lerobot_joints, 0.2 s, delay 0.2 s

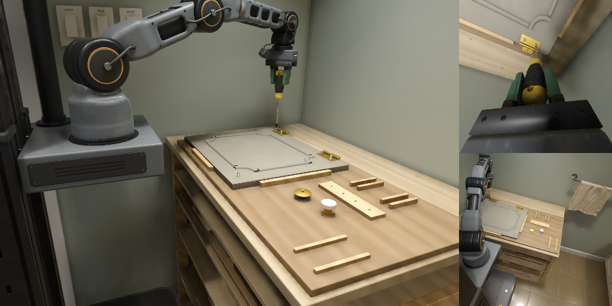R joints -19 61 37 0 82 164, 654 205 214, -1 0 -100, -58 82 0, 33. Torso joints 531. Base. Camera 50 -822 362, 36 87 -33, 93 -37 1
{"j1.pos": -19.0, "j2.pos": 61.3, "j3.pos": 36.9, "j4.pos": 0.0, "j5.pos": 82.3, "j6.pos": 163.9, "grip.pos": 35, "t1.pos": 531.0, "forward.pos": 0.0, "left.pos": 0.0, "turn_left.pos": 0.0}

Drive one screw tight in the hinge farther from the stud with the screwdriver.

{"j1.pos": -19.3, "j2.pos": 61.6, "j3.pos": 36.4, "j4.pos": -0.1, "j5.pos": 82.6, "j6.pos": 114.7, "grip.pos": 1, "t1.pos": 531.0, "forward.pos": 0.0, "left.pos": 0.0, "turn_left.pos": 0.0}
